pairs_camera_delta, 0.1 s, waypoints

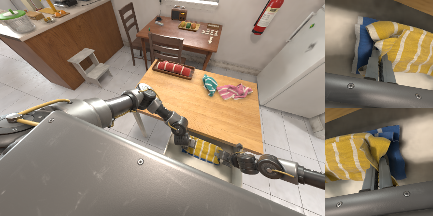R 357 305 707, -20 21 96, 90 43 9, 4. L 182 247 744, 38 40 83, 87 16 -47, 4. Base. Camera 1520, 0 -54 -84

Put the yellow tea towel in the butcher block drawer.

R: position x=+2 y=+9 z=+13 rotation rx=+0.0 ry=+0.1 rz=+0.0 grip=-4 | L: position x=-2 y=+7 z=+15 grip=-4 | base forward=+0 left=+0 turn_left=+0.0
